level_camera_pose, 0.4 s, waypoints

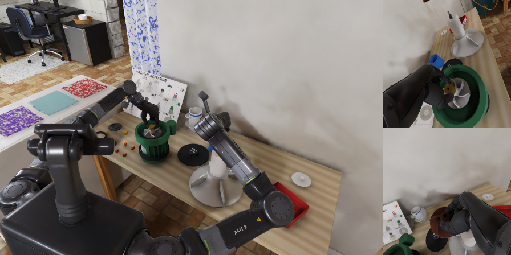R 91 562 792, -32 62 72, 91 0 40, 11, tips 15 29 124, 15 65 125, 7 45 63, -10 43 56, -22 42 51. L -185 728 966, 0 100 -1, -99 0 10, 10, tips 15 -29 124, 20 -63 125, 7 -45 63, -10 -43 56, -22 -41 51. Base. Camera 928, 1 61 80, 100 -2 0
R523641448468562572591500540011t500500500i500500500m500500500r500500500l500500500 L454682492500600499401500510010t500500500i500500500m500500500r500500500l500500500 B500500500

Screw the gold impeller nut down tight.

R522640448468562572591500541000t503522493i504476491r500500501 L453682491500600500411500454015t501503500i497496500l501501501
